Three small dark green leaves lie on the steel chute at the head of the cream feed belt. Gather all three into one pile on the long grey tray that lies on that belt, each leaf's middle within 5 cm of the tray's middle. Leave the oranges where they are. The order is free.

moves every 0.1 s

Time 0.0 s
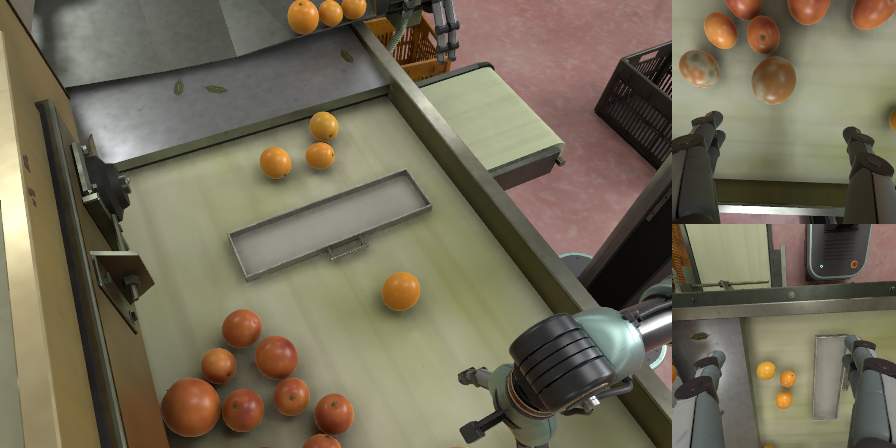C555 R543651470500600500542500409126t500425646i512574647m488574647e591562526 L553677297500600500458500591126t500575645i512426647m488426647e624634329

R502499500 L502499500
hold
R504501496498500499500
R507503490494500498500
R511505482489501497500
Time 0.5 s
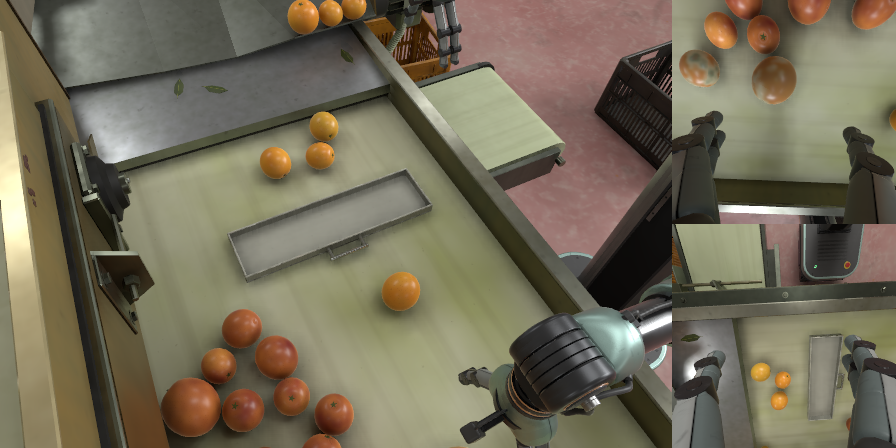C555 R544652467502600495542494409126t500425646i512574647m488574647e591562526 L553677297500600500458500591126t500575645i512426647m488426647e624634329

R514507474485501496500
R516507467480502494500
R518506460476503493500
R518501456473505493500
R517496452471507493500
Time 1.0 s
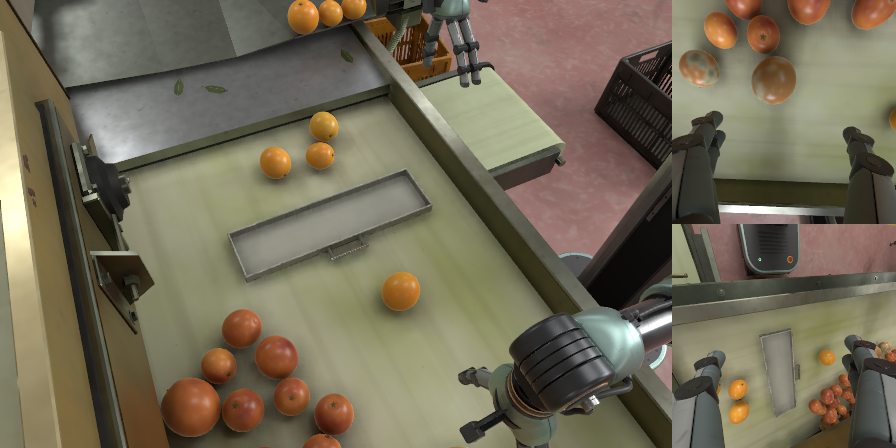C555 R551655449510592461536460415126t500425646i512574647m488574647e592574531 L553677297500600500458500591126t500575645i512426647m488426647e624634329

R514490449467509492500
R510484450466512492500
R505478453465515492500e510546510
R499473458465518491500e514548508
R491471467466522490500e514549506
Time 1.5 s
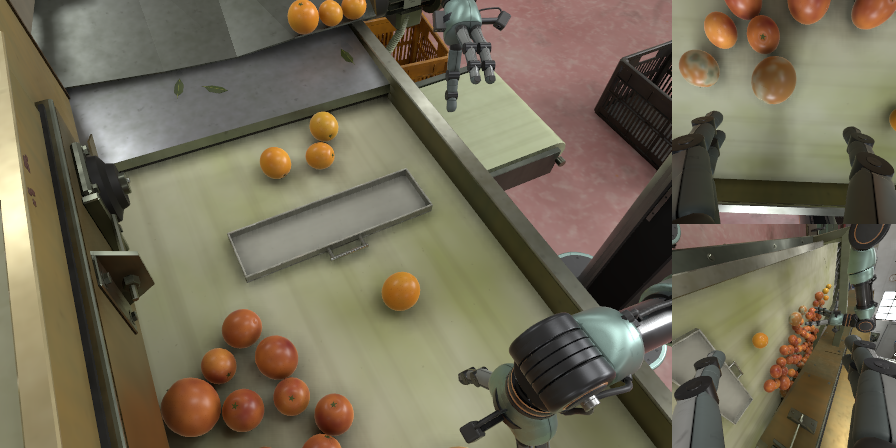C555 R553644421503547412507412453126t500425646i512574647m488574647e595594536 L553677297500600500458500591126t500575645i512426647m488426647e624634329

R484472476468524489500e518551503
R479474485470527487500
R475481494473528485500
R473489502476528484500
R474498508479528482500
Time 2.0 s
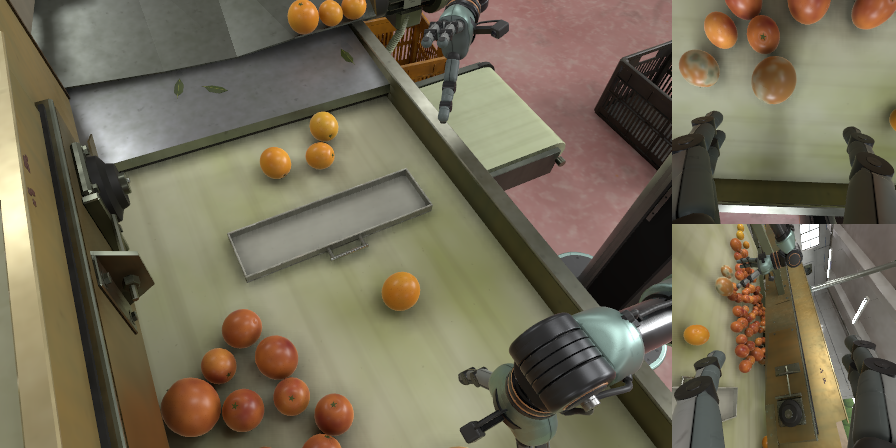C555 R539634417463505407473404506126t500425646i512574647m488574647e606619535 L553677297500600500458500591126t500575645i512426647m488426647e624634329

R477507513483526480500
R482515515486524479500
R487522515488522478500
R493527513491518477500
R498530511493515477500
